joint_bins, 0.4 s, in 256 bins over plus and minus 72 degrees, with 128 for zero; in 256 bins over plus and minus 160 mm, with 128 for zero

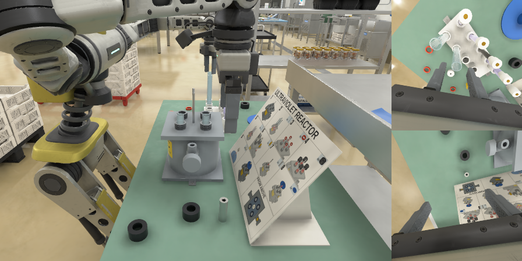R joints 138 57 -125 100 -65 93 -144, 420 -309 332, 0 0 -100, 0 100 0, 110. L joints 126 77 -124 96 -82 90 -126, 407 445 228, 0 0 -100, 61 -79 0, 42. Torso joints 377. Base. Camera 370 -763 523, -2 89 -45, 100 3 1

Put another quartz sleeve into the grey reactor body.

128 128 128 128 128 128 128 255 122 129 126 128 126 121 128 97 128 128 128 128
